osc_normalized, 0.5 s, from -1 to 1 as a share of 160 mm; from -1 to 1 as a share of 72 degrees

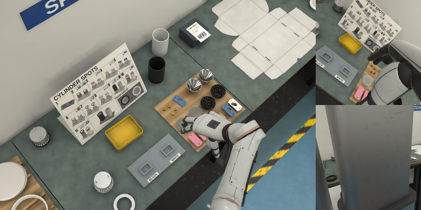R 313 -391 268, 0 0 -100, 100 0 0, 136, tips 21 -16 175, 33 148 177, 9 149 178, -14 56 99, -30 55 89. Base. Camera 156 124 1566, 27 -36 -89, -75 -66 4

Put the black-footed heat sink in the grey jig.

[0.101, 0.196, -0.009, 0.000, 0.000, 0.000, -0.62, 0.002, 0.093, 0.008, -0.001, -0.130, 0.007, 0.003, -0.113, 0.000, -0.002, 0.005, -0.029, -0.002, 0.003, -0.017, 0.000, 0.000, 0.000]
